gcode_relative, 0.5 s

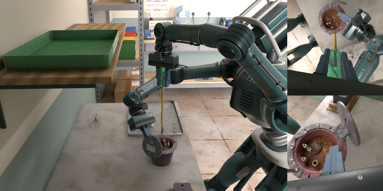R 494 39 100, -37 62 -69, 80 59 10, 0. L 441 -27 335, 0 0 -100, 82 -57 0, 23. Base. Camera 568 956 703, -5 -92 -39, -100 5 -1

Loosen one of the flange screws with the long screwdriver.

T2 G91 G1 X-0.7 Y1.1 Z9.6 A-0.4 B-0.7 C-55.4 S0.3
